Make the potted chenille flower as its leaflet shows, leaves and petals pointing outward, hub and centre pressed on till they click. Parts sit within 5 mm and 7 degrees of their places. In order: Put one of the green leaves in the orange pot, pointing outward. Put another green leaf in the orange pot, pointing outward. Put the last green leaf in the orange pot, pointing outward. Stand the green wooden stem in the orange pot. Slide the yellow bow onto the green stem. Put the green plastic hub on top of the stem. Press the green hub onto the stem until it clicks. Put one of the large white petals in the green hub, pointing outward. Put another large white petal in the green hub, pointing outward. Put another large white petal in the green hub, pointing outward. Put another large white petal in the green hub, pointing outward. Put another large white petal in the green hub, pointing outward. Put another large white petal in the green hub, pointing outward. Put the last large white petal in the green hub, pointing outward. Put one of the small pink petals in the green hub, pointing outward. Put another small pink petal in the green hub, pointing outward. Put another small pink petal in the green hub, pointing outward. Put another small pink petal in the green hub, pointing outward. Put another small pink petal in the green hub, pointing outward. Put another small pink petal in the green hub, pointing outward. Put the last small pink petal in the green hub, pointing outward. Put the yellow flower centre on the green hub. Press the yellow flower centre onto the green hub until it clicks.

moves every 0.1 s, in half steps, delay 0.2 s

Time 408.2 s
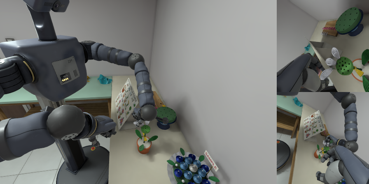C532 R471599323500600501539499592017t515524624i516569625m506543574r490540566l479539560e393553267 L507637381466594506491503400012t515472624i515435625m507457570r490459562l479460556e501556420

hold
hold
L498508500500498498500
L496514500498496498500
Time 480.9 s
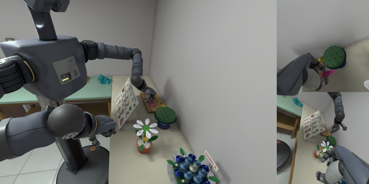C532 R472599324500600500539500592017t515524624i516569625m506543574r490540566l479539560e393554267 L526628420500600506410502456005t516467625i516439625m506456570r490459563l479461557e500564487

L466490401499534494500
L469500411498528498500
L480522444496518500500
L494536479e500514482
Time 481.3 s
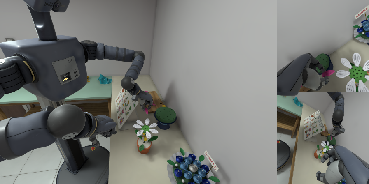C532 R471599324500600500539500592017t515524624i516569625m506543574r490540566l479539560e393554267 L519625398506600506402507481004t516467625i516439625m506456570r490459563l479461557e505565471

L500528498
hold
hold
hold
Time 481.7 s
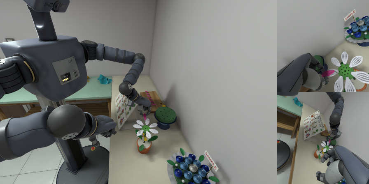C532 R472599324500600501539500592017t515524624i516569625m506543574r490540566l479539560e393554267 L518631393506600504401506486004t516467625i516439625m506456570r490459563l479461557e506568465

L499508492498496502500
L503518486496494502500
L503520488496494500500
L501516494
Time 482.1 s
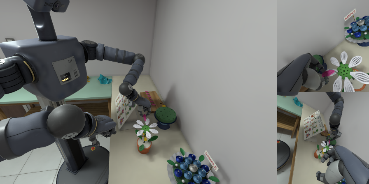C532 R471599324500600501539499592017t515524624i516569625m506543574r490540566l479539560e393554267 L517632392505600503401505484004t516467625i516439625m506456570r490459563l479461557e506568465

L500514498
L500512500
L500510500
L500510500
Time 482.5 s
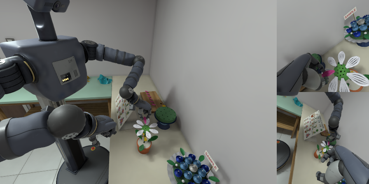C532 R472599324500600501539500592017t515524624i516569625m506543574r490540566l479539560e393554267 L518635391505600502402505482004t516467625i516439625m506456570r490459563l479461557e505571463

L500510500
L500508500
L498506502
L498502502
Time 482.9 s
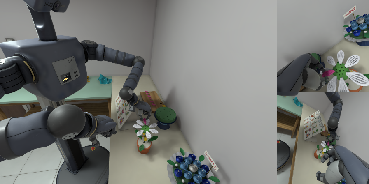C532 R472599324500600501539500592017t515524624i516569625m506543574r490540566l479539560e393554267 L518637391505600502402505482004t516467625i516439625m506456570r490459563l479461557e505572463

hold
hold
L500504500
L500508500
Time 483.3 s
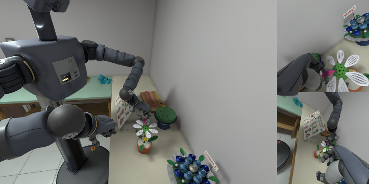C532 R471599324500600501539500592017t515524624i516569625m506543574r490540566l479539560e393554267 L518638391505600502402505482004t516467625i516439625m506456570r490459563l479461557e505573463

L500508500
hold
hold
hold
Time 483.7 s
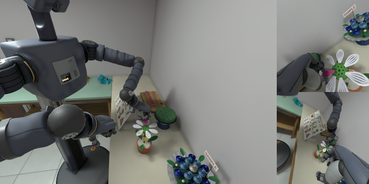C532 R472599324500600501539500592017t515524624i516569625m506543574r490540566l479539560e393554267 L518639391505600502402505482004t516467625i516439625m506456570r490459563l479461557e505573463

Lt500499500i500501500
Lt499500500i500501500
Lt500502500i500498500
Lt500503500i500497500
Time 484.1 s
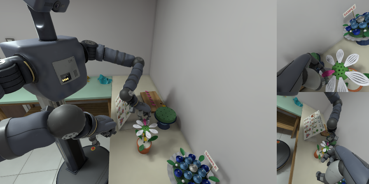C532 R472599324500600501539500592017t515524624i516569625m506543574r490540566l479539560e393554267 L518639391505600502402505482005t516468625i516439625m506456570r490459563l479461557e505573463

Lt501504500i500495500
Lt500504500m500500501
Lt500502500m500500502r500500502l500500501
Li499499500l500500502
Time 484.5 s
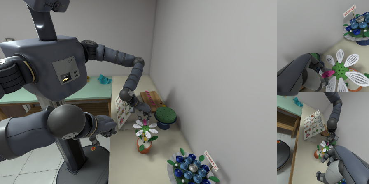C532 R472599324500600501539500592017t515524624i516569625m506543574r490540566l479539560e393554267 L518639391505600502402505482010t516471625i516436625m506456570r490459563l479461557e505573463

L500492500m500500502
L500478500m500500502r500500502l500500502
L500470504m500500502
L501470508502502502500e505476510
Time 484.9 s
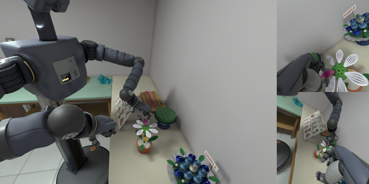C532 R472599324500600501539500592017t515524624i516569625m506543574r490540566l479539560e393554267 L518639391505600502402505482012t516473625i515434626m506456572r490459565l479461558e505573463

L507480529502500502500
L516492561502494502500
L525502584498480502500
L530504593496464502500e483494568
